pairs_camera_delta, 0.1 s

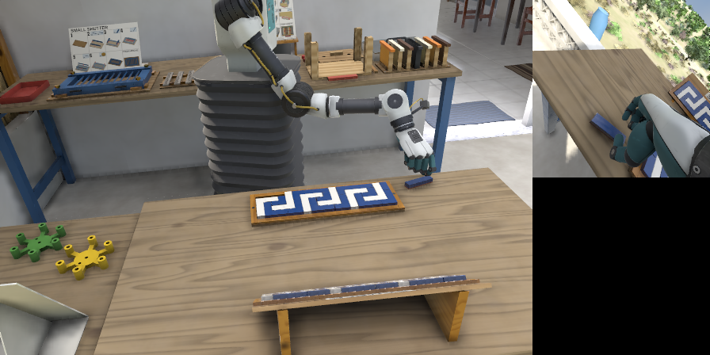R 454 -14 1249, 8 85 52, 44 44 -78, 16, tips 17 25 106, 17 69 107, 7 44 74, -10 40 66, -22 39 59. Base. Camera 1536, -8 -85 -52

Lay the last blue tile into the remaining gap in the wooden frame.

position x=+10 y=+5 z=+5 rotation rx=+0.2 ry=+4.5 rz=+3.2 grip=+1 thumb thumb_x=+0 thumb_y=+0 thumb_z=+0 index index_x=+0 index_y=+0 index_z=+0 middle middle_x=+0 middle_y=+0 middle_z=+0 little little_x=+0 little_y=+0 little_z=-1 | base forward=+0 left=+0 turn_left=+0.0
